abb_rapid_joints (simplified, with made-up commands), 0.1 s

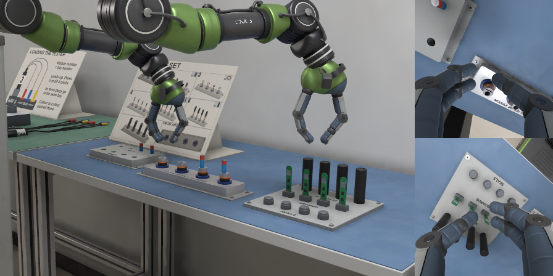R joints 17 0 95 -22 -66 -146, 473 -385 168, -9 1 -100, -65 75 7, 15, tips 0 -16 145, 12 16 147, -12 16 147. L joints -11 4 78 34 -62 115, 496 88 93, -2 3 -100, 43 -90 -4, 20, tips 0 19 146, 12 -18 147, -12 -18 147. Torso joints 836. Base. Camera -533 -1002 388, 72 66 -20, 68 -73 2
T_ROB_R: MoveAbsJ [17.2,-0.1,95.3,-22.4,-66.2,-145.6], v10, fine, tool0;
T_ROB_R: g_MoveTo 15.1;
T_ROB_R: Set_thumb [0.0,-16.4,145.5];
T_ROB_R: Set_index [11.5,15.8,146.7];
T_ROB_R: Set_middle [-11.5,15.9,146.9];
T_ROB_L: MoveAbsJ [-11.1,3.7,78.0,34.0,-61.6,115.5], v10, fine, tool0;
T_ROB_L: g_MoveTo 20.2;
T_ROB_L: Set_thumb [0.0,19.4,145.7];
T_ROB_L: Set_index [11.5,-18.0,147.1];
T_ROB_L: Set_middle [-11.5,-17.8,146.5];
Set_torso [835.6];
Set_base [0.0,0.0,0.0];

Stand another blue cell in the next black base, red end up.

T_ROB_R: MoveAbsJ [17.2,-0.1,95.3,-22.5,-66.2,-145.6], v10, fine, tool0;
T_ROB_R: g_MoveTo 14.7;
T_ROB_R: Set_thumb [0.0,-15.8,145.0];
T_ROB_R: Set_index [11.5,15.7,146.7];
T_ROB_R: Set_middle [-11.5,15.1,146.1];
T_ROB_L: MoveAbsJ [-1.1,5.5,74.8,37.5,-65.9,105.1], v400, fine, tool0;
T_ROB_L: g_MoveTo 20.3;
T_ROB_L: Set_thumb [0.0,19.5,145.6];
T_ROB_L: Set_index [11.5,-18.1,147.0];
T_ROB_L: Set_middle [-11.5,-17.9,146.5];
Set_base [0.1,0.1,0.0];
